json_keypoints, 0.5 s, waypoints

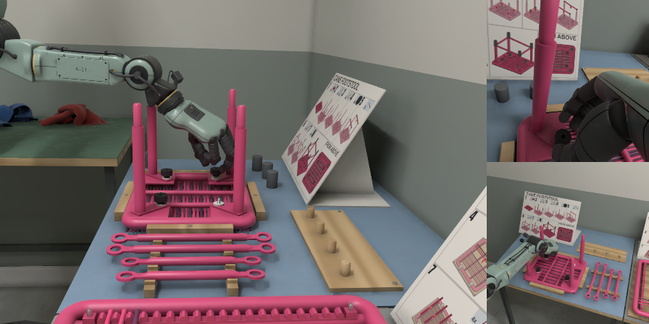R 584 105 75, 11 36 -93, 96 -29 0, 33, tips 19 30 149, 31 82 150, 8 82 150, -13 49 80. Base. Camera 834 -947 372, -16 95 -27, 98 18 3
{"arm": {"points": [570.8, 61.7, 186.0, 558.3, 112.6, 74.9, 609.1, 97.3, 74.8], "thumb": [19.1, 30.0, 148.6], "index": [30.9, 82.1, 150.1], "middle": [7.8, 82.2, 150.1], "ring": [-13.3, 48.6, 79.7]}, "base": [0.0, 0.0, 0.000]}

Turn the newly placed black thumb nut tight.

{"arm": {"points": [571.6, 61.8, 170.9, 559.2, 112.7, 59.7, 610.0, 97.4, 59.7], "thumb": [19.0, 29.8, 148.6], "index": [30.9, 82.0, 150.1], "middle": [7.8, 82.9, 150.1], "ring": [-13.2, 48.6, 79.8]}}
